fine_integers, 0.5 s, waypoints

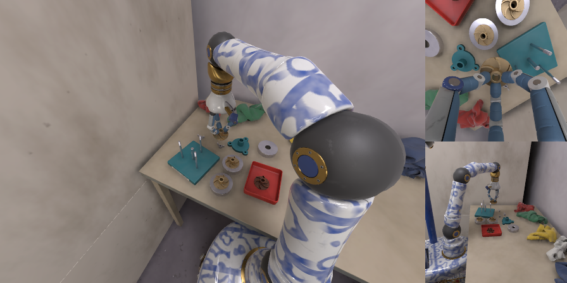R 432 198 179, 1 -1 -100, 3 100 -1, 12, tips 0 -18 146, 16 8 145, -5 2 143. Base. Camera 19 163 553, 67 10 -73, 15 -99 0
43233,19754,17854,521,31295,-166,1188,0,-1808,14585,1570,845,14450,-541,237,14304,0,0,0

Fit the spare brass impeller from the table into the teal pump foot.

40369,28679,16930,515,31311,-34,47,0,-630,14023,551,-319,13749,-123,-188,14048,2,-4,1
